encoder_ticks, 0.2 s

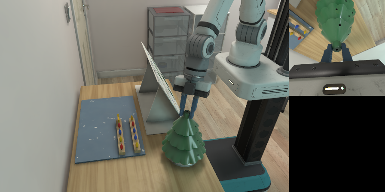R joints -40 31 108 11 25 -23, 488 386 1016, 18 25 -95, -81 58 0, 24. Torso joints 586. Base. Camera 732 964 1494, -14 -82 -56, -99 17 0
1588,2396,3276,2169,2327,1788,24,586,0,0,2048

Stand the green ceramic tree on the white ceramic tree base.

1590,2383,3300,2185,2303,1770,0,586,0,0,2048
